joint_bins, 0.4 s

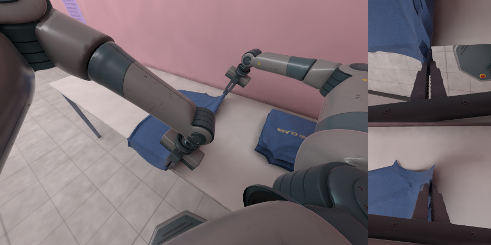R joints 102 72 -106 86 -90 65 -104, 666 -582 893, 37 3 -93, -81 -49 -33, 6. L joints 119 -15 -107 121 104 -77 70, 345 -71 892, 22 29 -93, -80 -49 -34, 5. Torso joints 616. Base. Head -24 46. Camera 128 -37 1343, 63 -28 -72, -41 -91 0

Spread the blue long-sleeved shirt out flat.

113 140 127 132 134 102 117 14 107 109 121 117 119 112 144 0 128 128 128 128 128 128
